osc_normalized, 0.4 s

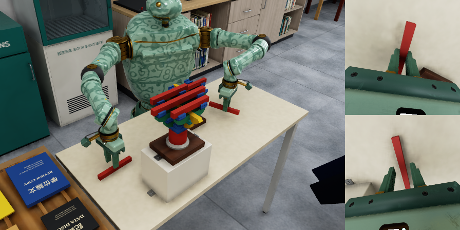R 674 -423 848, -1 0 -100, -92 -40 1, 34. L 522 161 856, 0 1 -100, 60 -80 -1, 15. Base. Camera 1509 -569 1642, -74 34 -57, 40 92 3

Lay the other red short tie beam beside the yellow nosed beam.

[0.000, 0.000, 0.000, 0.000, 0.000, 0.000, 0.38, 0.108, -0.036, 0.557, -0.004, -0.006, 0.405, 1.00, 0.000, 0.000, 0.000]
